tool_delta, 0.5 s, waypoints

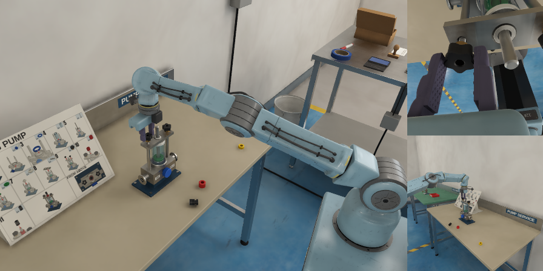R -143 729 995, 1 100 -1, 56 0 83, 31. Base. Camera 1752, 3 59 80, 100 -5 0

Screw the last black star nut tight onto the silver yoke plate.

R500500505500500500489 B500500500
